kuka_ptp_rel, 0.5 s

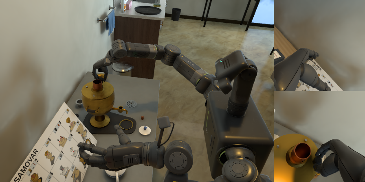R joints 114 45 -92 75 75 -74 42, 658 -311 284, 0 1 -100, 98 -18 -1, 22, tips 14 27 124, 24 63 125, 7 65 126, -9 40 61, -21 39 56. L joints 66 46 -8 135 41 -97 117, 491 242 465, 73 -64 -24, -66 -75 -1, 96, tips 15 12 123, 21 -106 124, 4 -106 125, -13 -107 122, -28 -104 102. Torso joints 196. Base. Camera 362 611 921, 8 -80 -60, -99 -14 6

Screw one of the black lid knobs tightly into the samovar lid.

R: PTP_REL {A1 0.17, A2 -17.73, A3 -4.23, A4 -19.52, A5 -6.12, A6 -27.20, A7 44.66}
R: GRIP(5.3)
R: SET_thumb({thumb_x 0.1, thumb_y -1.2, thumb_z 0.0})
R: SET_ring({ring_x -0.5, ring_y 0.8, ring_z -2.6})
R: SET_little({little_x -0.4, little_y 1.1, little_z -2.2})
L: PTP_REL {A1 0.29, A2 -0.01, A3 -0.01, A4 0.03, A5 0.12, A6 -0.20, A7 0.04}
